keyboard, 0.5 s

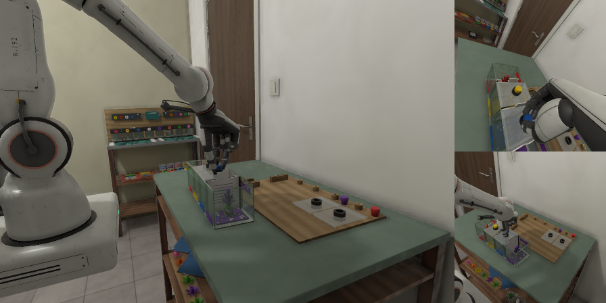R -42 202 814, 3 100 2, 42 -3 91, 11, tips 22 50 176, 34 82 178, 7 84 177, -14 61 79, -31 59 72. Base. Camera 353, -1 19 98, 100 4 0

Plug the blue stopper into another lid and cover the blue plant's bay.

> d1 f3 j1 x11 thumb -1 -8 3 index 0 5 1 middle 0 4 2
